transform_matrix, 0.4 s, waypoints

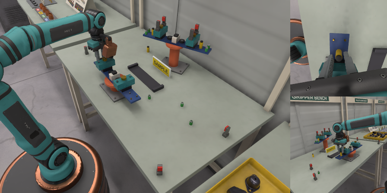R 454 239 124, 0 0 -100, 91 41 0, 27. Base. Camera 221 -806 787, 32 67 -67, 90 -44 0
matrix: -0.405 0.914 -0.002 0.454 0.914 0.405 0.000 0.239 0.001 -0.002 -1.000 0.124; gripper: 0.027
base: 0.000 0.000 0.000

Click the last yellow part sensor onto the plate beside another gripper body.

matrix: -0.618 0.786 -0.023 0.487 0.786 0.618 -0.003 0.262 0.012 -0.020 -1.000 0.158; gripper: 0.040
